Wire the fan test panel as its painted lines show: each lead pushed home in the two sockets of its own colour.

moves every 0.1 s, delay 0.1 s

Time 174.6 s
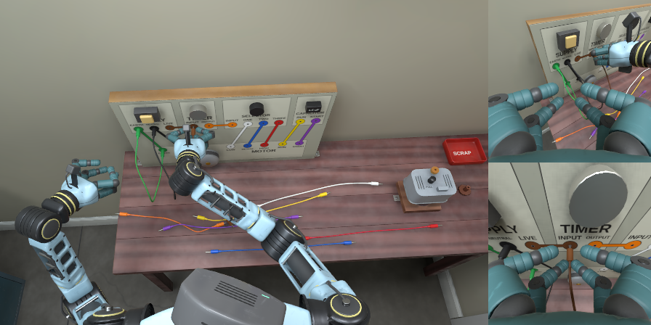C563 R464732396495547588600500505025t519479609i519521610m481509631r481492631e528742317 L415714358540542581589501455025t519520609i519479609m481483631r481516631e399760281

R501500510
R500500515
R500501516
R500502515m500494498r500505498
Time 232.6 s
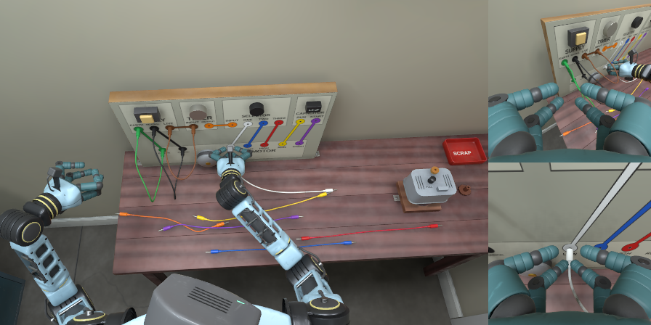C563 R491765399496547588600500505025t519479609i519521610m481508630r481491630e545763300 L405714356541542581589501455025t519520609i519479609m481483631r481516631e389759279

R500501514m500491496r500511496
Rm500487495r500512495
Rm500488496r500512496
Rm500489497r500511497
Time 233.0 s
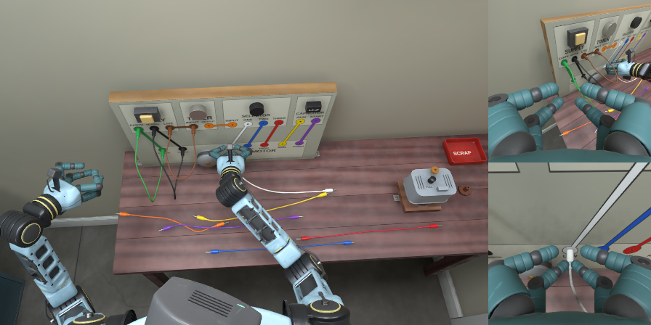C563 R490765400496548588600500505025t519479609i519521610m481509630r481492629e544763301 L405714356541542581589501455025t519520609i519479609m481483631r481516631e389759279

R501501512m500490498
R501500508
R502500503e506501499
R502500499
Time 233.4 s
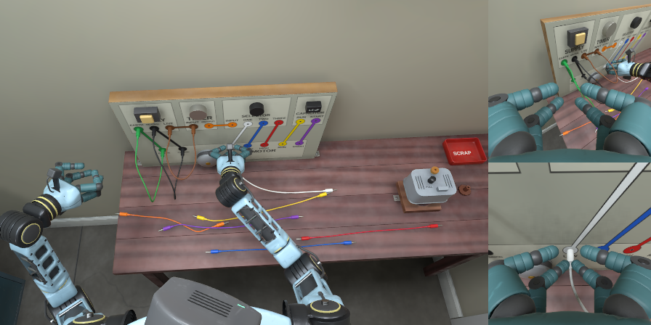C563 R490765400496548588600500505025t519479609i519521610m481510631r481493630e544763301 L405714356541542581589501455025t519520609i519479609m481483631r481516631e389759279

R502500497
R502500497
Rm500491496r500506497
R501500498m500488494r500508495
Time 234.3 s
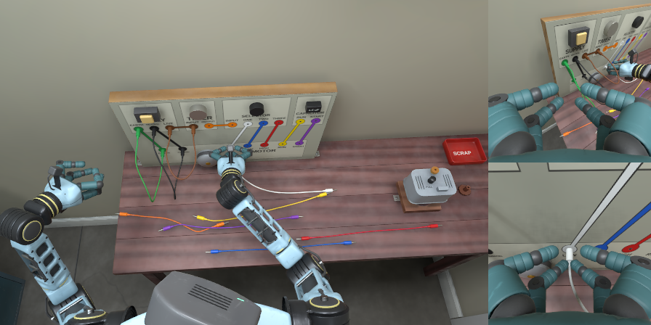C563 R491765399496547588600500505025t519479609i519521610m481508631r481491631e545763300 L405714357541542581589500455025t519520609i519479609m481483631r481516631e389760279

hold
Rm500507499r500492500
Rm500505501r500495501
Rm500503501r500498501
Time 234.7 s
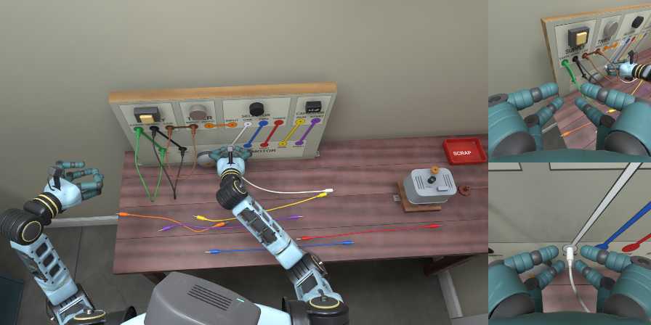C563 R491765399496547588600500505025t519479609i519521610m481515629r481484629e545764300 L405714357541542581589500455025t519520609i519479609m481483631r481516631e389760279

Rm500501501
Rm500500501r500501501
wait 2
R504486491
R508473482501498500500
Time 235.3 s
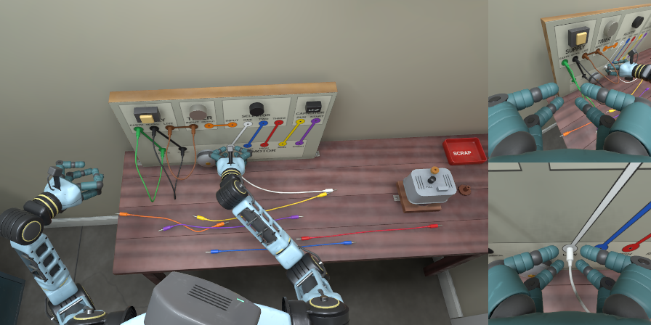C563 R491765399496547588600500505025t519479609i519521610m481517631r481483631e545764300 L405714357541542581589500455025t519520609i519479609m481483631r481516631e389760279

R517460475501496501500e519500497
R528453474501494500500
R539452478500491500500
R547454483500488500500
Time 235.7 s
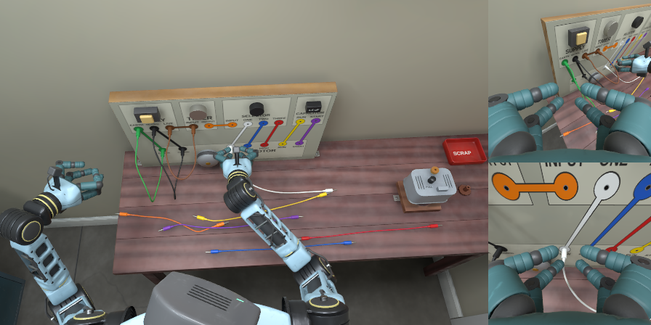C563 R496753392491546588600500509025t519479609i519521610m481517631r481483631e550764299 L405714357541542581589500455025t519520609i519479609m481483631r481516631e389760279

R553457487501486500500e552488495
R557460489502485500500e556484492
R559461489502484500500
R559462487502484500500
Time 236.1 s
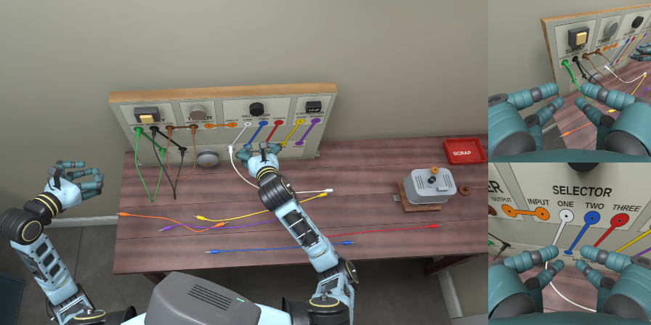C563 R512740388478546586597501524025t519479609i519521610m481517631r481483631e565761297 L405714357541542581589500455025t519520609i519479609m481483631r481516631e389760279

R559463483502484500500
R557463479502485501500
R555464473502486501500
R553464468502487501500
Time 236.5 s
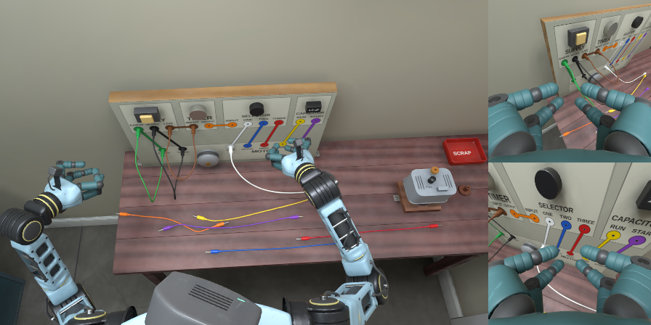C563 R533727382462544581591501542025t519479609i519521610m481517631r481483631e585753288 L405714357541542581589500455025t519520609i519479609m481483631r481516631e389760279

R550466462502488500500
R546468459502490500500
R537474463501492500500
R527481470501495500500
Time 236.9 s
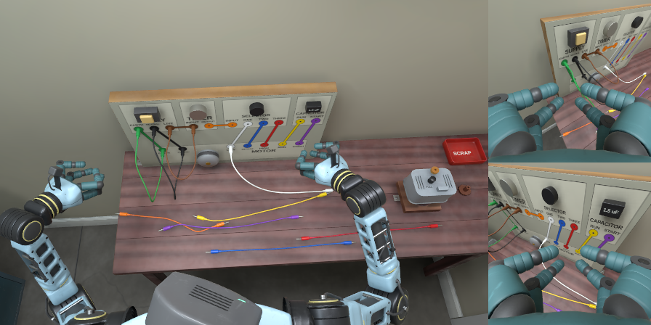C563 R547717370452542577585500552025t519479609i519521610m481517631r481483631e592751279 L405714357541542581589501455025t519520609i519479609m481483631r481516631e389760279

R517488480
R509493488
hold
hold
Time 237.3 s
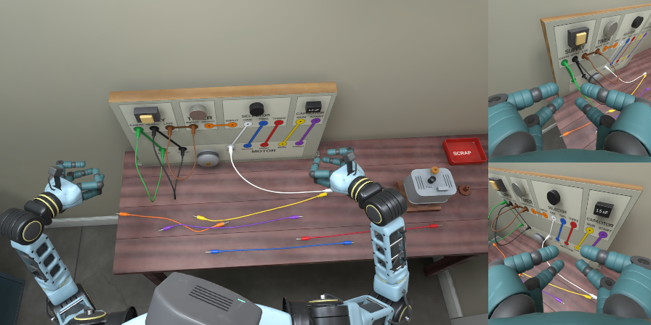C563 R551715365451542576584500554025t519479609i519521610m481517631r481483631e592751277 L405714357541542581589501455025t519520609i519479609m481483631r481516631e389760279

hold
hold
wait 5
B500497500
B500488500
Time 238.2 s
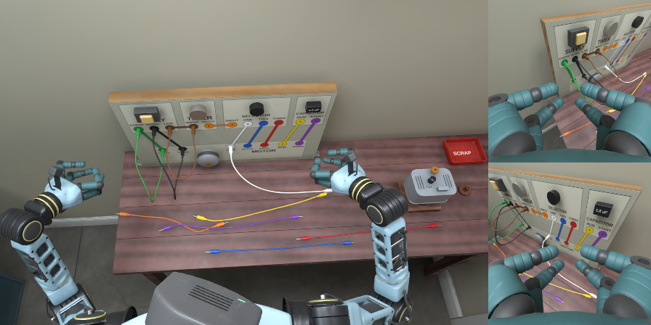C563 R552714365451542576584500554025t519479609i519521610m481517631r481483631e592751277 L405714357541542581589501455025t519520609i519479609m481483631r481516631e389760279

B500476500
R504501499 B500464500
R506501499 B501454500
B501447500
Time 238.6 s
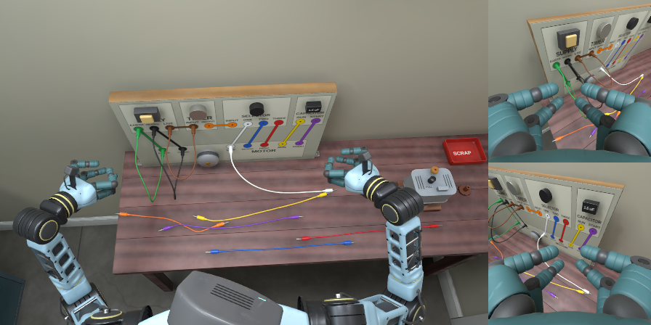C563 R563714365451542576584500554025t519479609i519521610m481517631r481483631e602751277 L417714358541542581589500455025t519520609i519479609m481483631r481516631e399759280

B501443500
B500441501
B500442501
B501447500
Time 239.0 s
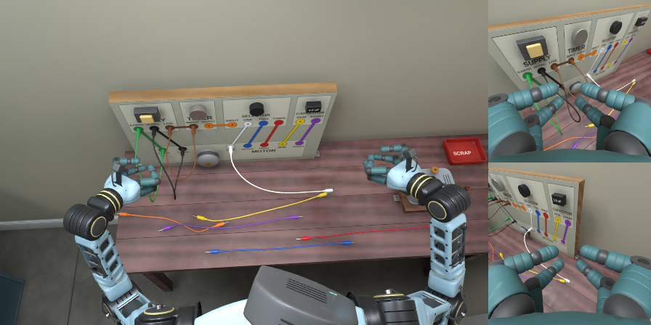C563 R589714367451542576584500554025t519479609i519521610m481517631r481483631e627751279 L443714359540542581589501455025t519520609i519479609m481483631r481516631e424760282

B501454500
B500463500
B500473500
B500486500
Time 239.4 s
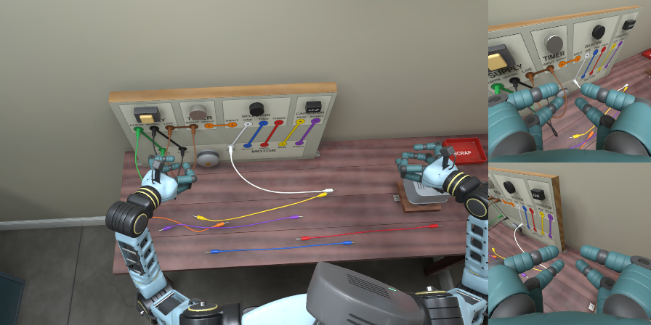C563 R609715369450542576584500554025t519479609i519521610m481517631r481483631e647751281 L463714361540543581589501455025t519520609i519479609m481483631r481516631e444760283

hold
hold
hold
hold
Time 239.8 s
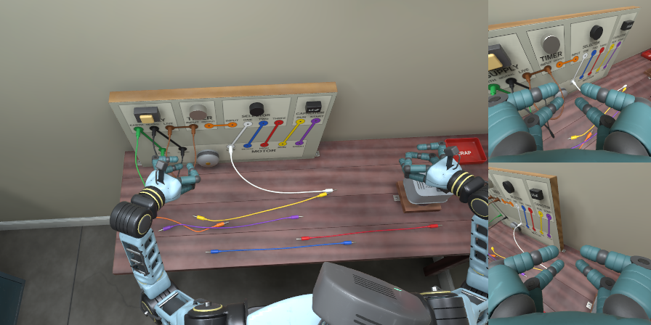C563 R609714369451542576584500555025t519479609i519521610m481517631r481483631e651751281 L463715361540542581589500455025t519520609i519479609m481483631r481516631e448760283

hold
hold
hold
hold
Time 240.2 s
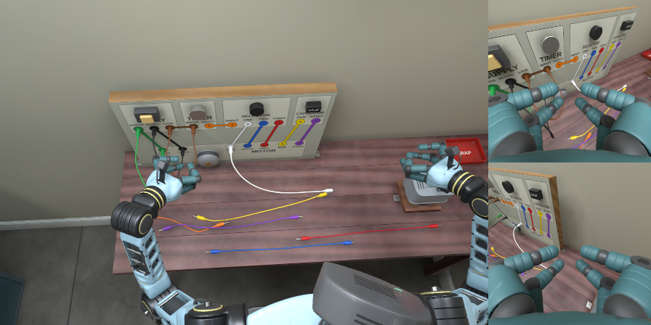C563 R610714369450542576584500554025t519479609i519521610m481517631r481483631e651751281 L464714361540542581589501455025t519520609i519479609m481483631r481516631e448760283

L511508503500506500500
L525517507500511500500
L540526508500516500500
L548531507500519500500
